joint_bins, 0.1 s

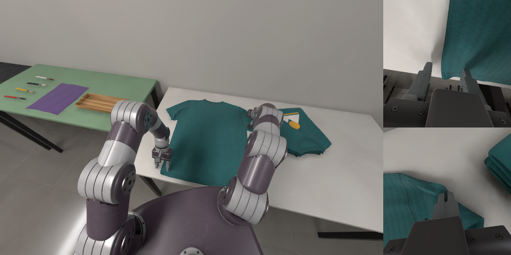R joints 40 56 35 44 40 7 -44, 570 -598 833, 54 -36 -76, -56 -83 0, 3. L joints -24 42 20 98 -2 42 -1, 340 69 828, -34 17 -92, -44 -90 0, 53. Torso joints 694. Base. Camera 16 -20 1562, 60 -14 -79, -23 -97 0

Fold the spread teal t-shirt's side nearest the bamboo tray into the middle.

128 128 128 128 128 128 128 15 128 128 128 128 128 128 128 143 128 128 128 128
